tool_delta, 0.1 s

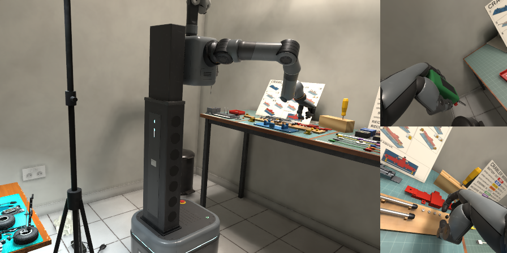R 689 272 1620, 7 100 3, 94 -8 33, 9, tips 17 28 107, 26 64 109, 6 43 74, -13 40 67. L 183 64 2262, 0 100 0, -70 0 -71, 36, tips 16 -18 123, 26 -70 124, 6 -70 125, -16 -87 121. Base. Camera 1135, 1 21 98, 100 -5 0

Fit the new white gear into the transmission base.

R447514501500499512501t500500500i500500500m500500499r500500500 L500500498500500500485t506463488i498524492m500515494r500500500 B500500500
